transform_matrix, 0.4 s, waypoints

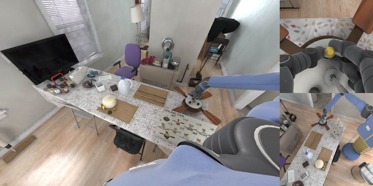R 554 -887 893, 27 -45 -85, -81 -58 5, 4, tips 0 -13 174, 15 13 177, -15 15 178. Base. Head -23 46. Camera 124 -37 1699, 64 -27 -72, -39 -92 0
matrix: 0.519 -0.811 0.269 0.554 -0.676 -0.583 -0.452 -0.887 0.523 0.053 -0.851 0.893; gripper: 0.004; thumb: 0.000 -0.013 0.174; index: 0.015 0.013 0.177; middle: -0.015 0.015 0.178
base: 0.000 0.000 0.000
head: -0.399 0.799

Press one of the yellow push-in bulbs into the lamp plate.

matrix: 0.514 -0.811 0.278 0.553 -0.679 -0.583 -0.445 -0.890 0.524 0.040 -0.851 0.881; gripper: 0.000; thumb: 0.000 0.017 0.157; index: 0.015 -0.010 0.166; middle: -0.015 -0.013 0.165
head: -0.397 0.799
